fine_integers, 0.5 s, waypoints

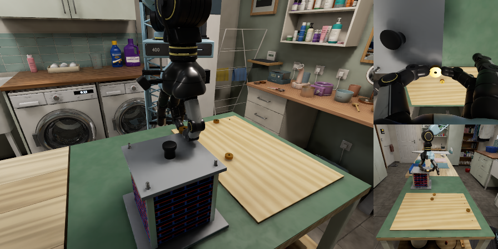R 777 43 177, -1 0 -100, -94 -34 1, 22, tips 0 -25 158, 30 95 176, 0 21 160, -30 95 176. Base. Camera 1213 17 413, -89 7 -44, 7 100 1
77731,4305,17697,25722,-18019,-119,2240,0,-2478,15759,3034,9486,17625,0,2092,15956,-3034,9451,17649,0,0,0

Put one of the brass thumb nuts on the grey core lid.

77772,4557,17633,15714,-27200,3,699,0,-1985,15562,3034,9479,17631,0,1072,15505,-3034,9509,17571,4,1,11
